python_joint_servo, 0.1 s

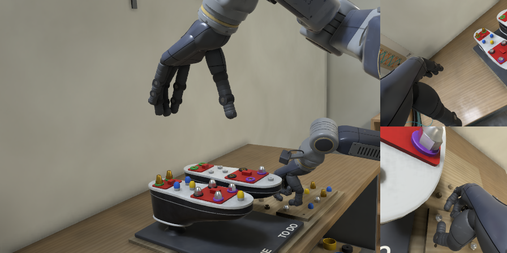R joints 61 20 -86 102 -6 -77 47, 475 -188 37, 0 0 -100, 95 -32 0, 14, tips 17 27 107, 18 67 107, 6 44 74, -10 40 66, -21 39 60. L joints -44 102 57 123 -81 -104 -76, 393 266 380, 0 0 -100, -100 0 0, 96, tips 15 12 123, 21 -106 124, 4 -106 125, -13 -107 122, -28 -104 102. Torso joints 675. Base. Camera 3 747 482, 64 -74 -20, -77 -64 -6
right.servo_j([1.073, 0.351, -1.496, 1.774, -0.112, -1.343, 0.825])
right.gripper.move(0.014)
right.move_thumb(0.017, 0.027, 0.107)
right.move_index(0.018, 0.067, 0.107)
right.move_middle(0.006, 0.044, 0.074)
right.move_ring(-0.010, 0.040, 0.066)
right.move_little(-0.021, 0.039, 0.060)
left.servo_j([-0.761, 1.788, 1.002, 2.139, -1.417, -1.810, -1.335])
left.gripper.move(0.096)
left.move_thumb(0.015, 0.012, 0.123)
left.move_index(0.021, -0.106, 0.124)
left.move_middle(0.004, -0.106, 0.125)
left.move_ring(-0.013, -0.107, 0.122)
left.move_little(-0.028, -0.104, 0.102)
torso.move(0.675)
base.move(0.000, 0.000, 0.000)

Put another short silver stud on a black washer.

right.servo_j([1.082, 0.343, -1.503, 1.762, -0.120, -1.328, 0.825])
right.move_thumb(0.017, 0.027, 0.106)
right.move_index(0.018, 0.068, 0.108)
